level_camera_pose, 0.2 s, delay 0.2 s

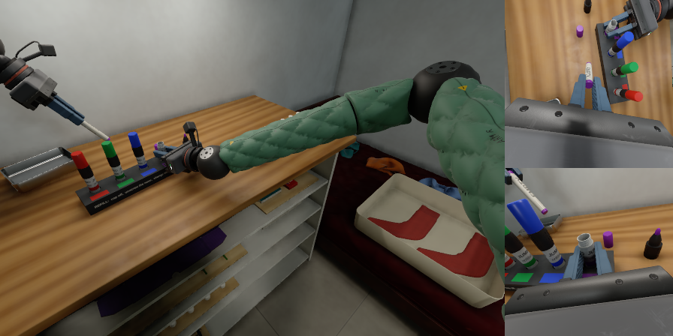R -269 380 595, -84 18 52, 52 0 85, 20. L -446 256 558, 47 85 23, 43 0 -90, 12. Base. Camera 437, 0 59 80, 100 0 0
R433595399416518552552500585020 L389564389547585523543500410012 B500500500

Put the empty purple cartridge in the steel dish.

R433595399416518552552500585000 L362572385564565542555500417000
